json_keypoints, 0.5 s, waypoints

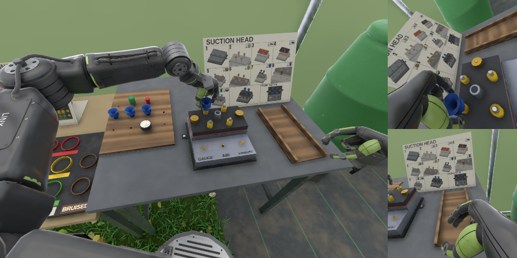R 445 -351 104, -4 72 -70, 100 8 2, 37, tips 15 21 124, 23 73 125, 7 73 125, -10 40 66, -21 39 59. L 557 47 130, 3 -1 -100, -76 64 -3, 30, tips 16 -15 124, 16 -75 125, 7 -44 66, -10 -42 58, -22 -41 53. Base. Head 10 49. Camera 99 12 510, 65 12 -75, 18 -98 0
{"right": {"points": [450.6, -437.1, 187.9, 417.0, -353.5, 103.7, 473.7, -348.9, 104.9], "thumb": [14.9, 20.8, 124.4], "index": [23.3, 72.7, 125.2], "middle": [6.6, 72.6, 125.3], "ring": [-9.8, 40.2, 65.9], "little": [-21.0, 39.1, 59.1]}, "left": {"points": [553.4, 48.4, 249.8, 537.6, 63.2, 129.2, 575.6, 31.3, 130.5], "thumb": [16.0, -15.1, 123.8], "index": [16.1, -74.9, 125.1], "middle": [6.7, -44.5, 65.6], "ring": [-9.6, -42.1, 57.6], "little": [-21.7, -40.5, 52.7]}, "base": [0.0, 0.0, 0.000], "head": [0.180, 0.853]}

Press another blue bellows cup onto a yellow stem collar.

{"right": {"points": [449.6, -436.9, 188.4, 415.9, -353.3, 104.1, 472.8, -348.7, 105.3], "thumb": [15.0, 20.9, 124.4], "ring": [-9.8, 41.1, 65.2], "little": [-21.5, 39.2, 58.6]}, "left": {"points": [554.7, 58.4, 274.8, 537.2, 74.6, 154.3, 577.1, 40.9, 155.3], "thumb": [15.3, -14.1, 124.8], "index": [15.5, -78.8, 124.9], "middle": [6.5, -43.2, 74.0], "ring": [-9.6, -41.0, 63.6], "little": [-20.8, -39.3, 57.9]}, "base": [0.0, -0.1, -0.001], "head": [0.173, 0.853]}
